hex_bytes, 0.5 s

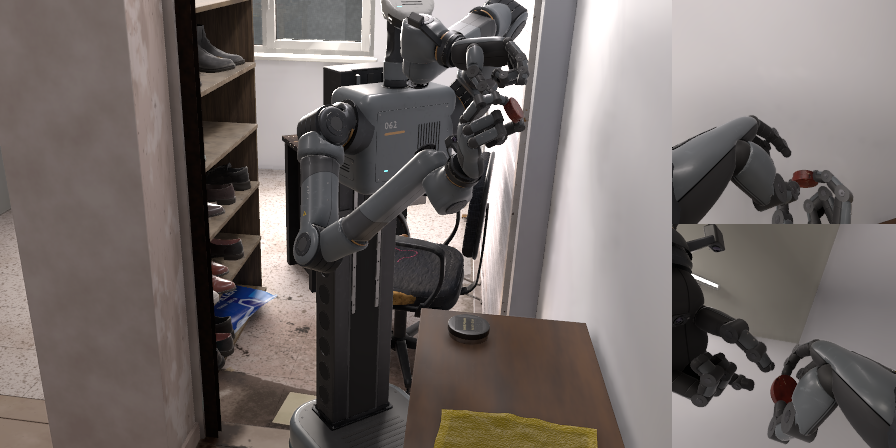R 292 241 1113, 77 -59 -26, -60 -51 -61, 20, tips 18 21 108, 26 71 109, 6 45 63, -14 43 56. L 285 214 1157, 20 59 -79, -91 42 8, 21, tips 16 -20 123, 26 -72 125, 6 -44 74, -13 -40 66. Camera 1631, 0 37 93, 100 -1 0

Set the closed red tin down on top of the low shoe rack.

6627E96D4A0869B7BFF248008008008008008008008008008008008007FF808802800800800C977FF7FE80C80080080080080380D800800800
